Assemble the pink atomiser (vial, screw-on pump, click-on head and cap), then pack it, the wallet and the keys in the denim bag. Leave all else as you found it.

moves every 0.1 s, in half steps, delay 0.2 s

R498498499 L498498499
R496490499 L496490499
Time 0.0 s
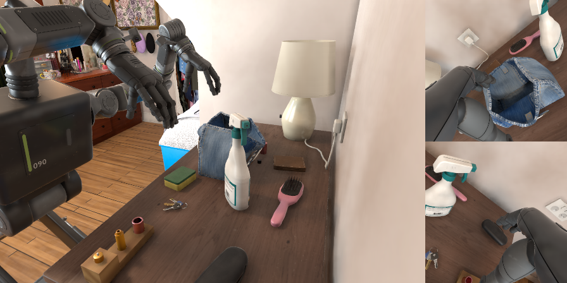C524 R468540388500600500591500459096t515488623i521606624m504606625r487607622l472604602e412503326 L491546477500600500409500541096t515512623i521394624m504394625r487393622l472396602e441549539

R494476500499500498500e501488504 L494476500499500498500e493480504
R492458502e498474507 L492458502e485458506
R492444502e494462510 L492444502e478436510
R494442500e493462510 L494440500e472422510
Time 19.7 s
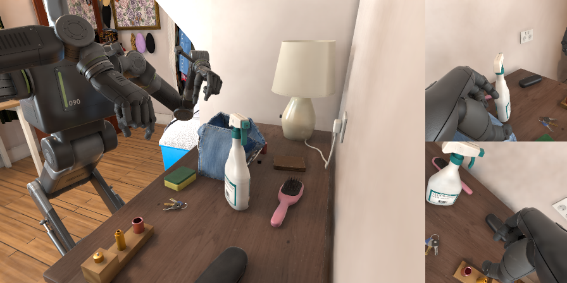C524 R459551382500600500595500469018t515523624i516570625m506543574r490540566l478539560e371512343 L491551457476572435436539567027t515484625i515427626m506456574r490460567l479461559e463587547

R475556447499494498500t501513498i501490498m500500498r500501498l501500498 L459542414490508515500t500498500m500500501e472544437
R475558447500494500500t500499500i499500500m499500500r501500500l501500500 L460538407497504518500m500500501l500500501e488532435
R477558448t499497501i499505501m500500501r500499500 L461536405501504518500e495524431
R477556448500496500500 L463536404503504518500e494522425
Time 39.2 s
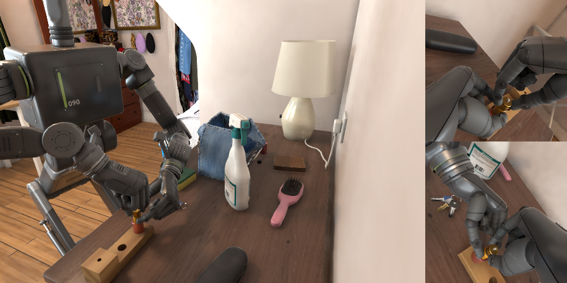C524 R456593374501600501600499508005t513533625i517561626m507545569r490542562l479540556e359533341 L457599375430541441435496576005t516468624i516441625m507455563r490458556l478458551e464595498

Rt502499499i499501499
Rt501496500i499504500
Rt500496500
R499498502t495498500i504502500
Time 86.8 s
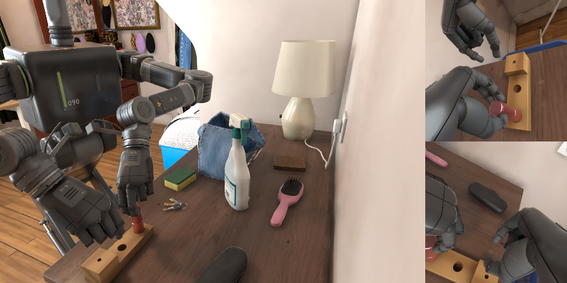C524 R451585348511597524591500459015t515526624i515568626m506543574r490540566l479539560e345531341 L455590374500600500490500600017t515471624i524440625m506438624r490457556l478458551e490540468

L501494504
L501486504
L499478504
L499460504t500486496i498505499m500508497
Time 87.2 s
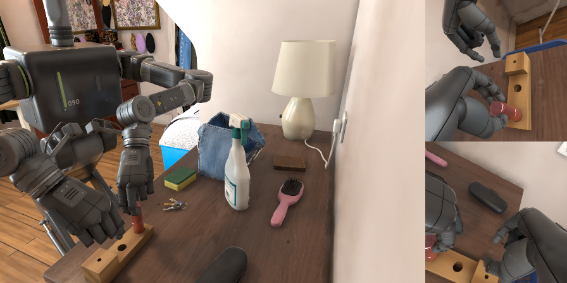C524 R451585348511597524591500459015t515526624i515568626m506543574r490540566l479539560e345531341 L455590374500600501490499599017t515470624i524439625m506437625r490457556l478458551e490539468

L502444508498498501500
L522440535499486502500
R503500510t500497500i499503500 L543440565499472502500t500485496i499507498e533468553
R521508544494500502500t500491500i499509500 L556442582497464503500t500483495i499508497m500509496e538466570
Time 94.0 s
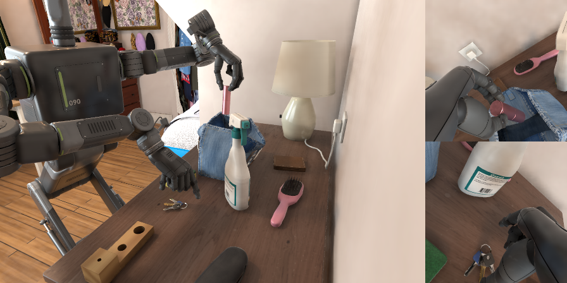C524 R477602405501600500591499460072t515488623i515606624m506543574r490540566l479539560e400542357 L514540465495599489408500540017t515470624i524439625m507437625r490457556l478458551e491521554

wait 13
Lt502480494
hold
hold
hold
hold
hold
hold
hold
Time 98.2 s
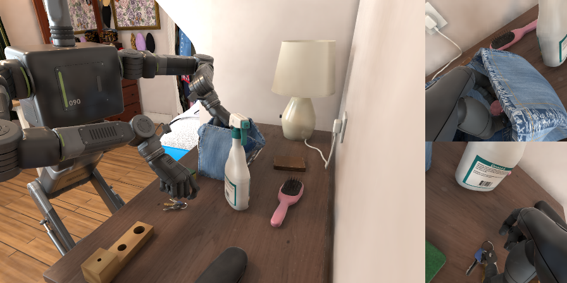C524 R477606404500600500590500456032t515515608i516579609m506543574r490540566l478539560e400545357 L512591459494599487408500540018t516471624i524439625m506437625r490457556l478458551e490534555

Lt500501500i499498500m500498500
Lt500502500i500498500m500498500
Lt500505500i500492500m500494500r500501501l500501501
Lt499508500i500490500m500492500r500503503
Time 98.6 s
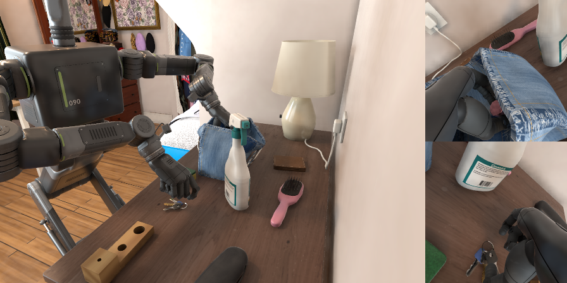C524 R477606404500600500590500456032t515515608i516579609m506543574r490540566l478539560e400545357 L512591459494599487408500540023t516473624i524436625m506435625r490457556l478458551e490534555

Lt499505500i500492500m500494500r500502506l501502505
Ll501501503
Lr500500503l501501506
Lr500500502
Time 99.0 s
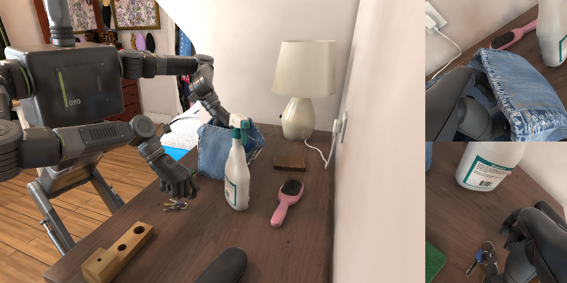C524 R477606404500600500590500456032t515515608i516579609m506543574r490540566l478539560e400545357 L512591459494599487408500540037t516479624i524427625m506427625r490460561l479460555e490534555

Lr500500502l500501504
Lr500500502l500500502
Lr500500502
Lr500500502
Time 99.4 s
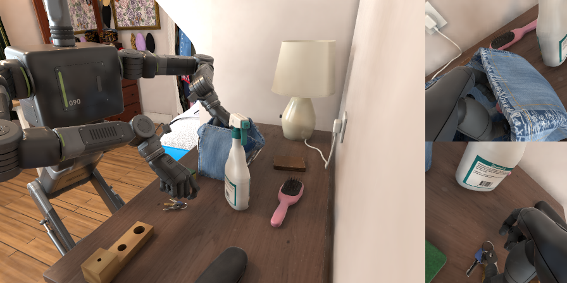C524 R477606404500600500590500456032t515515608i516579609m506543574r490540566l478539560e400545357 L512591459494599487408500540037t515479624i524427625m506427625r490460564l478461559e490534555

Lr500500502
R498500501 L498492501
R498512501 L498468501
R498524501 L499438502
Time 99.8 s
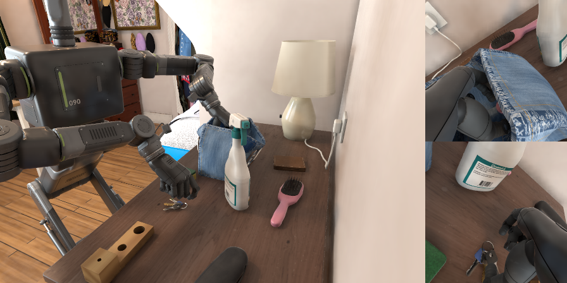C524 R477606404500600500590500456032t515515608i516579609m506543574r490540566l478539560e400545357 L512590460494599487408500540037t515479624i524427625m506427625r490460566l478461559e490534555

R498530499 L500418506502500499500
R498530499 L503410510t500503500i500497500m500496500
R498522499 L510412512504502499500t500509500i500492500m500491500
R498514501t501503498i500498498 L516416512504506499500t500514500i500487500m500486500
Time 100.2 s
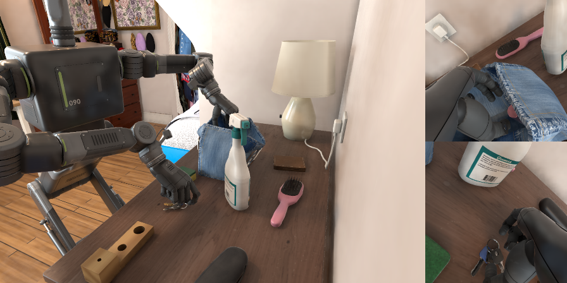C524 R477612404500600500590500456032t515515608i516579609m506543574r490540566l478539560e400548358 L512575461495599487408500540038t515480624i524426625m506427625r490460566l479461559e490530556

Rt501505498i501495498 L518442505504518499500t500517500i500484500m500483500e497478505
R498500501 L521466500504530499500t500518500i500482500m500482500
Rt501505499i501495500 L524482497504536499500t500517499i500483499m500482500
R498498499t501504500i501495501 L526486495504538499500t500514498i499487499m500486500
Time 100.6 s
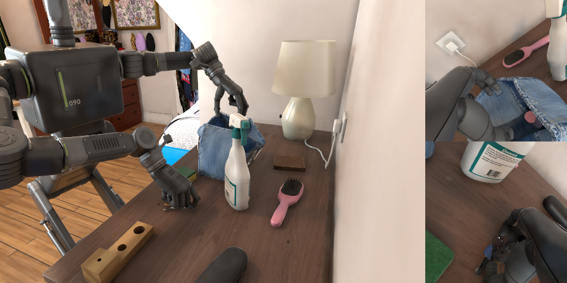C524 R477615404500600500590500456026t516519607i517575607m506543574r490540566l478539560e400549359 L517563462494599492416499554081t515501625i524405626m506405625r490460566l479461559e489526557

R498500499t500499500i500499500 L528486494504538499500
Rt500502499i500498499m500500499r500500499l501500498 L530486496504538499500i500497499
R498502501t500504499i500496498m500500497r500500497l501500497 L534488497504536499500t500502500
R498502501i500497499 L536490496503536497500
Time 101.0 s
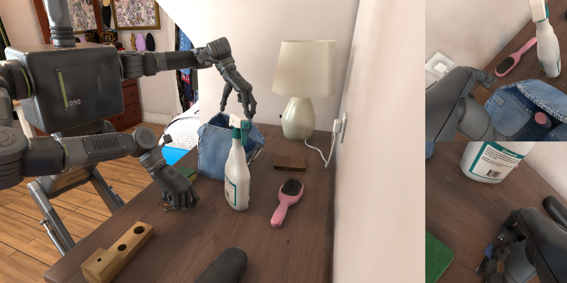C524 R477615404500600500590500456025t516519606i517574607m506543574r490540566l479539559e400549359 L524560462492600497434497575096t515512623i524396625m506394625r490460566l479461559e490526556

Rt500505499i500496499m500500497r500500497l501500497 L537492498503538497500i500497499
R498502499m500500497r500500497 L539492499503538497500
Rm500500497l501500498 L541492499503538495500
Rm500500497r500500497l500500498 L544494500505536495500
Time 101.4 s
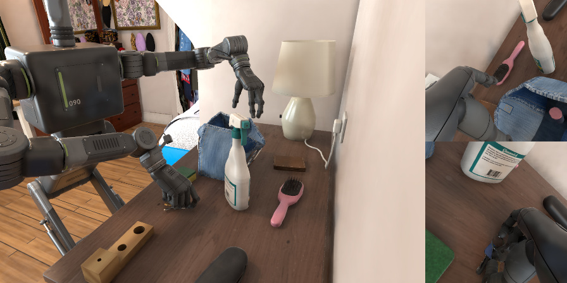C524 R477615404500600500590500456025t516519606i516574607m506544570r490540562l479539556e400549359 L532559462493600501453496588096t515513623i524396625m506394625r490460566l479461559e492526552

L544498500505536495500
Rm500500497r500501497l500500498 L542504501503536495500
L542514501503536495500
L544526500503536495500
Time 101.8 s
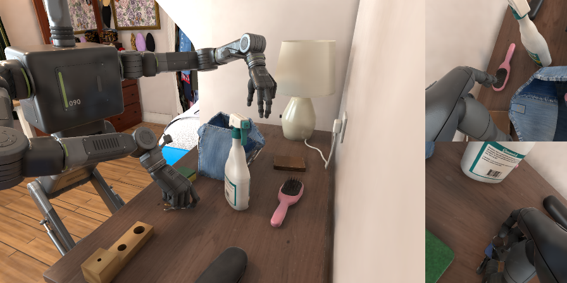C524 R477615404500600500590500456025t516519606i516574607m506544567r490540559l479539554e400549359 L541559462497600505478495597096t515512623i524395625m506394625r490460566l479461559e496527545

Rm500501498r500501499l500501499 L546546502503530495500e515510458
L548564501501524496500e512514461
L544576502498520494500
Rr499501499l500501499 L538584502498518494500
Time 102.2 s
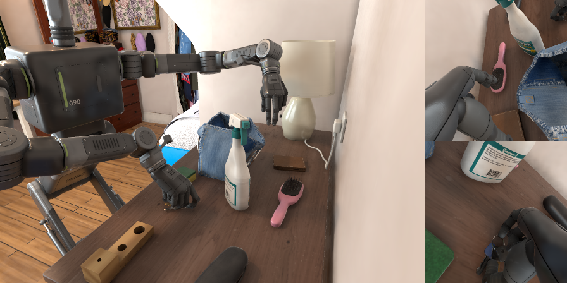C524 R477615404500600500590500456025t516519606i516574607m506545564r490541558l479540552e400549359 L553571462501600506502494600096t515512623i524395625m506394625r490460566l479461559e499530536

L536584502499516496500
L534584501499516496500
L534584501498516494500
L532578502498514494500
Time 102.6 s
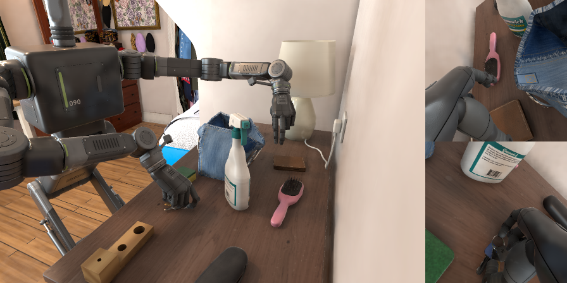C524 R477615404500600500590500456025t516519606i516574607m506545564r490542557l478541552e400549359 L560587463503600505513495599096t515512623i524395625m506394625r490460566l479461559e501537527

L519548501499508496500
L504516501501504498500
L498496501
hold
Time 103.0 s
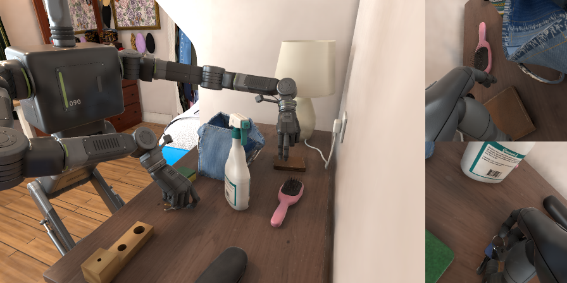C524 R477615404500600500590500456025t516519606i516574607m506545564r490542557l478541552e400549359 L565599463506600504520495598096t515512623i524395625m506394625r490460566l479461559e502542518

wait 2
Lm500501500
Li498499499m499515500
Li495499499m498547485
Li493499499m499555465
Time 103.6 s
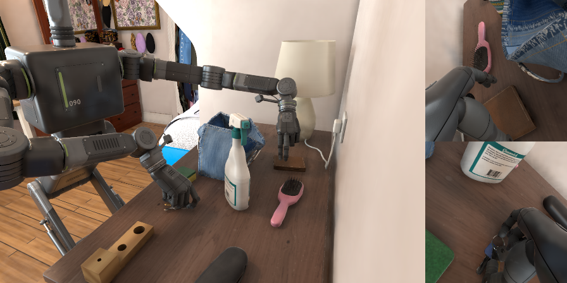C524 R477615404500600500590500456025t516519606i516574607m506545564r490542557l478541552e400549359 L565598463506600504520495598096t515512623i523396625m506397625r490460566l479461559e502541518

Li494497498m501543453
Lm502518464
Lm501505482
hold
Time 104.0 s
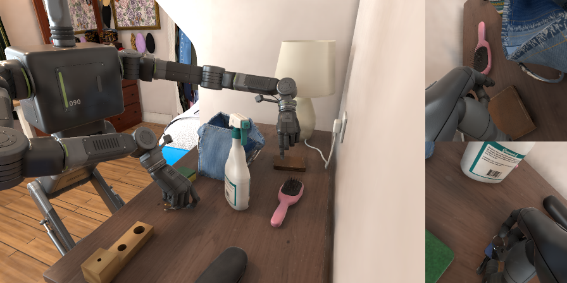C524 R477615404500600500590500456025t516519606i516574607m506545564r490542557l478541552e400549359 L565598463506600504520495598071t515512623i516398625m506455580r490460566l479461559e502541518

hold
L498516499499500502500
L498534499497500505500
L496540499497502503500
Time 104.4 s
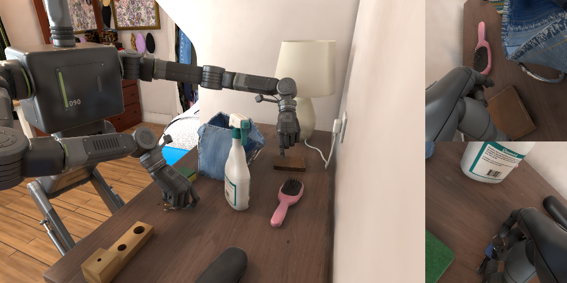C524 R477615404500600500590500456025t516519606i516574607m506545564r490542557l478541552e400549359 L565600463506600504520495598070t515512623i515398625m506456575r490460566l479461559e502542517

L496532499
L496528501
L498524499
L498514501
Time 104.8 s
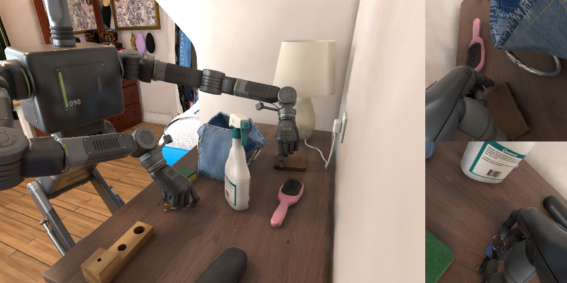C524 R477615404500600500590500456025t516520606i516574607m506545564r490542557l478541552e400549359 L565608463504600502520497598070t515512623i515398625m506456575r490460566l479461559e501546513

L498502501500498500500i500495498
Li500494498
L496498499500500500500t500495501i500499500
hold
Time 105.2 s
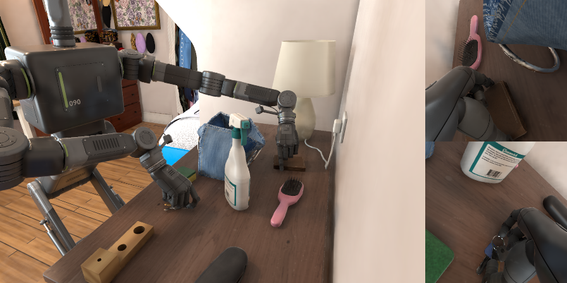C524 R477615404500600500590500456025t516520606i516574607m506545564r490542557l478541552e400549359 L565610463504600502520497598072t515512623i515395624m506456575r490460566l479461559e501546512

Lt500495501i500501500
Lt500493501i500499500
hold
Lt500494500
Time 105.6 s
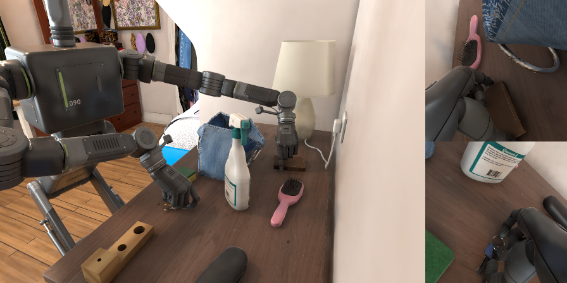C524 R477615404500600500590500456025t516520606i516574607m506545564r490542557l478541552e400549359 L565610463504600502520497598064t516505624i515396624m506456575r490460566l479461559e501547512

L498496501t499500500i500506502
Lt500496501i500512503m500500499r500500499
Lt500491502i500516504m500500497r500500497l500500497
Lt501484502i500515503l501500497
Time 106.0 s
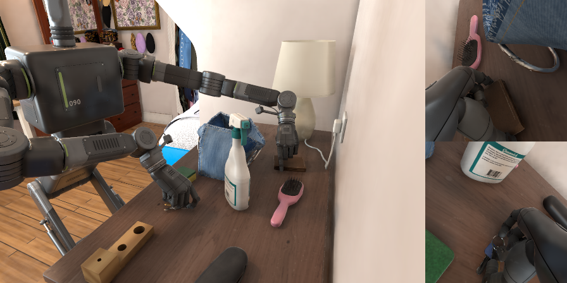C524 R477615404500600500590500456025t516519606i516574607m506545564r490542557l478541552e400549359 L565610463504600502520497598062t515504624i515398625m506456575r490460566l479461559e501547512

Lt501483502i500512502m500500497r500500497
Lm500500497r500500497l501499498
Lt500486501m500500497l501500498
Lt500487501m500500497r500500497l500500498
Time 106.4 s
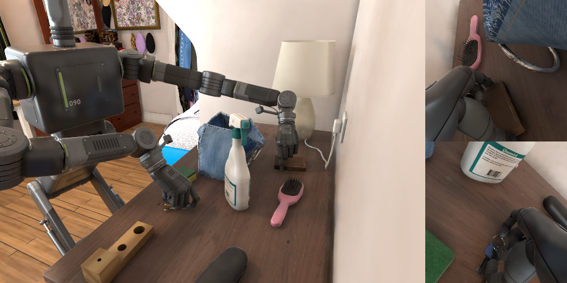C524 R477615404500600500590500456025t516520606i516574607m506545564r490542557l478541552e400549359 L565610463504600502520497598059t515503625i515401626m506456570r490460562l479460556e501546512

L496496495499494504500m500500497r500500497l500500498
L495496489499482511500
L494496485500474515500t501486501m500500497r500499497l500499498
L492498488500472516500
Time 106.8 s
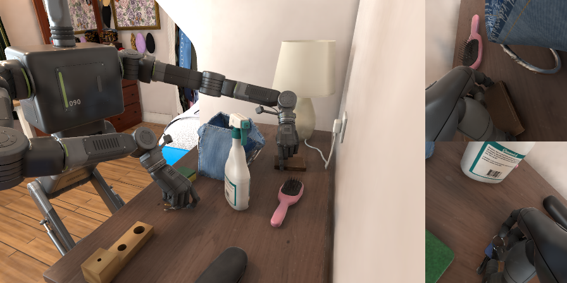C524 R477615404500600500590500456025t516519606i516574607m506545564r490542557l478541552e400549359 L564610462499600502512499599059t515502625i515401626m506456567r490460559l479460553e501547511

L492498488500472516500m500500497l500499498
L492498488501470518500
L494498487499470517500m500499498r500499499l500499499
L498498486497470518500
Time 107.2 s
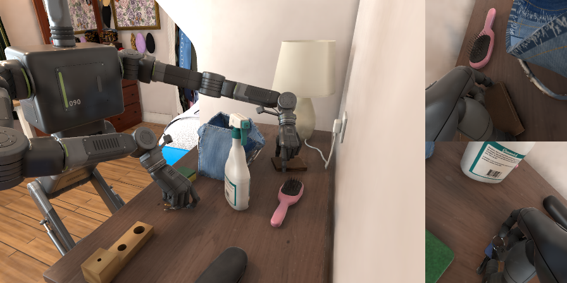C524 R477615404500600500590500456025t516520606i516574607m506545564r490542557l478541552e400549359 L563610459487599501494498600059t515502625i515401625m506456564r490459557l478459552e501547510

L499496488496472516500
L499496488494472516500t502487502i500511502r499498500
L499498488494472516500e499498496
L499500488494472516500e501498498
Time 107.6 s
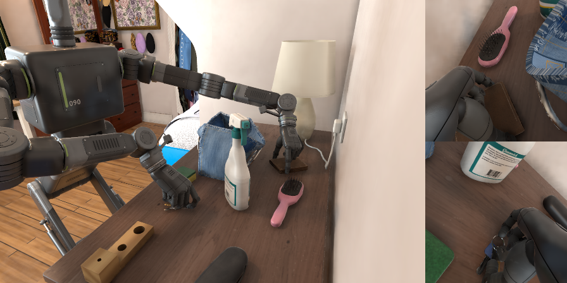C524 R477615404500600500590500456025t516520606i516574607m506545564r490542557l478541552e400549359 L563610456476597494473499596059t515502625i515401625m506455563r490458556l478458551e500548510

L501498487494472514500e498504509
L501498489493470512500
L501498489494470510500
L501498489494472508500
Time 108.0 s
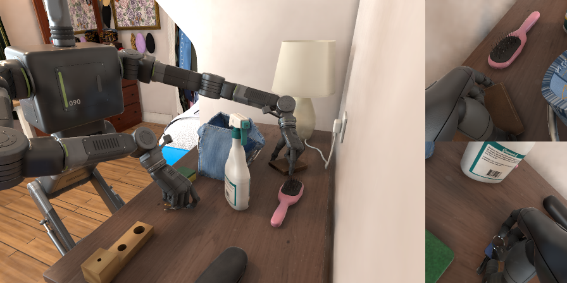C524 R477615404500600500590500456025t516520606i516574607m506545564r490542557l478541552e400549359 L563610453467593484453499588059t516502625i515401625m506455563r490457556l478458551e500549512

L503498489492472508500
L503498489492472508500
L501498489491472507500
L499498490493470506500
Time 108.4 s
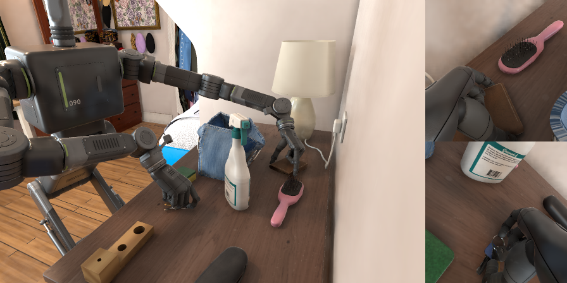C524 R477615404500600500590500456025t516520606i516574607m506545564r490542557l478541552e400549359 L564610450466589471434499575059t516502625i515401625m506455563r490457556l478458551e499550517

L500498492493470506500t500486501i500510502r500500499
L502498491491472505500
L502500491491472505500
L500498492491472505500
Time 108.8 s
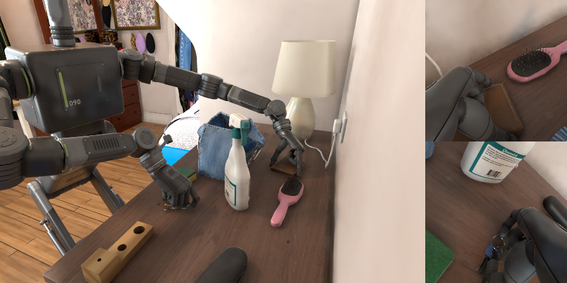C524 R477615404500600500590500456025t516520606i516574607m506545564r490542557l478541552e400549359 L565610448469587461421500562059t516502625i515400625m506455563r490457556l478458551e498551524

L498498494493478504500t500493501i500506501
Lt500501500i500501500
L498498499i500499500
Lt500502500i500499500
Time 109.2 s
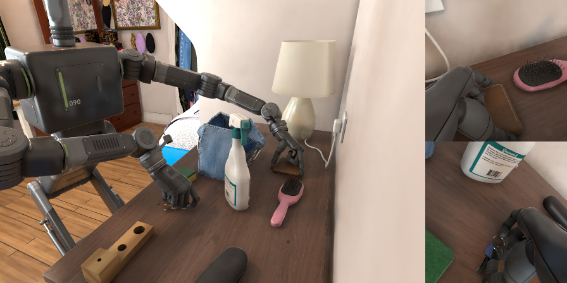C524 R477615404500600500590500456025t516520606i516574607m506545564r490542557l478541552e400549359 L566610447473584452413500549061t515503625i515399625m506455563r490457556l478458551e498551528

Lt500501500i500499500
Lt500502500i500499500
Lt500507499i500496499m500501504r500501504l500501503
Lt500507498i501497499m500500506
Lm500500506r500502507l501502506
Li501500500m500500506l500501503
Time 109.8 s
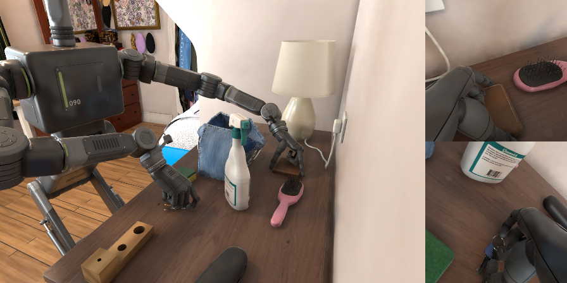C524 R477615404500600500590500456025t516520606i516574607m506545564r490542557l478541552e400549359 L566610447473584452413500549069t515509624i515395624m506456565r490458558l478459552e498551528

Li500501500m500501505r500499503l500500503
Lm500501504r500500502l500500502
Lr500500502
Lm500500501r500501503
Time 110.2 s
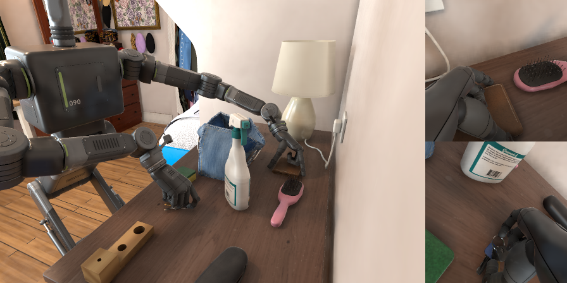C524 R477615404500600500590500456025t516520606i516574607m506545564r490542557l478541552e400549359 L566610447473584452413500549072t515513623i516395624m506456572r490459563l478460557e498551528

L505496509r500501501l501500501
L513498525498498501500r500501501
L519498538496498501500
L522498544497500503500l500501501
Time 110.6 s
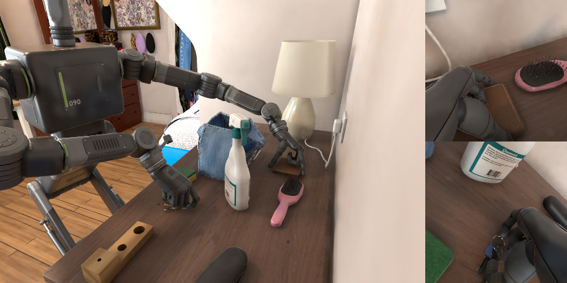C524 R477615404500600500590500456025t516520606i516574607m506545564r490542557l478541552e400549359 L568610450473583451413500549072t515513623i515395623m506456574r490460566l479460559e497552528

L522498542497500503500
L521498540494500502500
L515498533496500501500
L507496517
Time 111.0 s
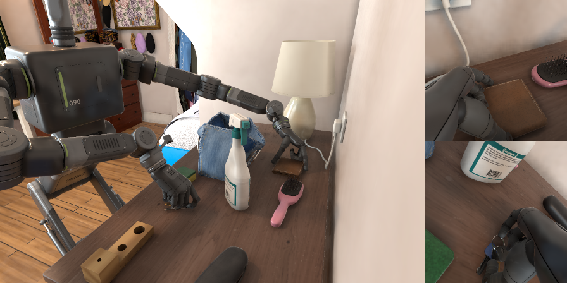C524 R477615404500600500590500456025t516520606i516574607m506545564r490542557l478541552e400549359 L573610459472581449413500549072t515513623i515395623m506456574r490460566l478461560e497553527

hold
L498496499
hold
hold
hold
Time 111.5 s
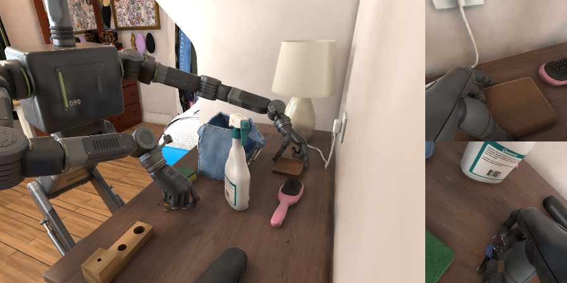C524 R477615404500600500590500456025t516520606i516574607m506545564r490542557l478541552e400549359 L573610460471581449413500549072t515513623i515395623m506456574r490460566l478461560e497553527

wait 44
L499496504500498500500
L500496508t500493502i500509502
Lt500491502i500512502
hold
Lt500496501i500505501
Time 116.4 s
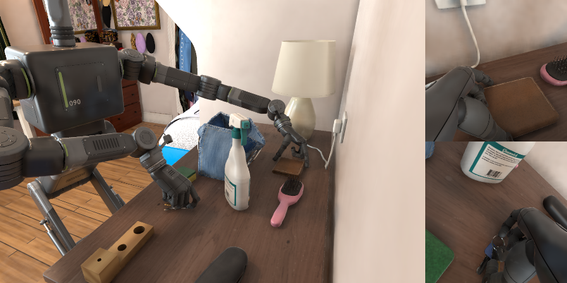C524 R477615404500600500590500456025t516520606i516574607m506545564r490542557l478541552e400549359 L574610461472581448412500548067t515510623i515399625m506456574r490460566l478461560e497553527

Lt499488503i500511502m500500498r500499498l501499498
Lt499481505i500519503m500500497r500500497
Lt500479504i501521502m500500497l501499497
Li501521502m500500497r500500497
Lm500500497r500500497l500500498
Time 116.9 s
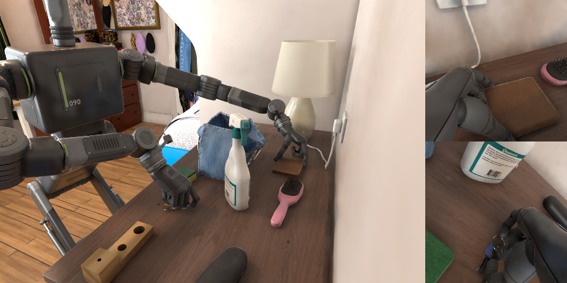C524 R477615404500600500590500456025t516520606i516574607m506545564r490542557l478541552e400549359 L574610461472581448412500548062t516506625i515403625m506456571r490460564l479460557e497553527

Lm500500497r500500497l500500498
Li500521501m500500497r500500497l500500498
hold
Lm500500497r500499497l500499498
L498494501502498499500
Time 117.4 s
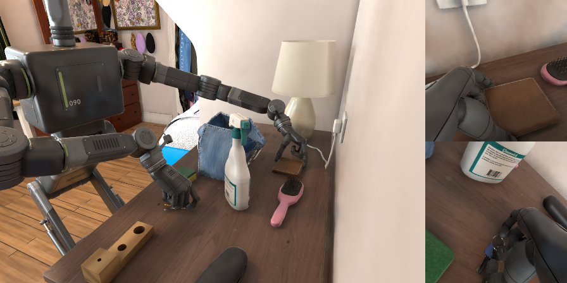C524 R477615404500600500590500456025t516520606i516574607m506545564r490542557l478541552e400549359 L574610461472581448412500548059t515505625i515405626m506456567r490460560l479460554e497553528

R498494499 L493478496504496499500i501519501m500500497r500499498l500499498e502480520
R498486499 L489460491507494496500e502464537
R498480501 L486438485510492493500t500482503m500499498r500499499l500499498
R496474501t499504499i501495499r500501499l500501500 L481424484514490490500
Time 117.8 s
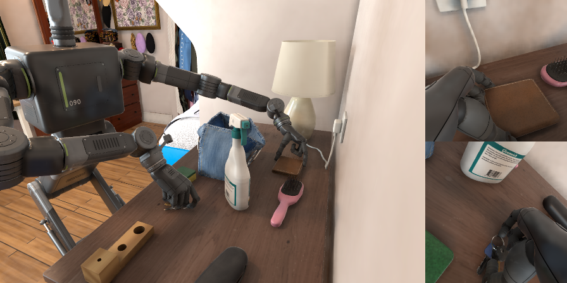C524 R477613404500600500590500456025t516520606i516574607m506545564r490542557l478541552e400549358 L573605460475583451411500545060t515505625i515405626m506456563r490459557l478459552e497550532

R495452504503502497500 L477404484517488487500
R493430506507504496500 L474396482522488488500r499499499
R494418508509506495500 L470392483523486487500
R494416508509506495500 L464392489523486487500
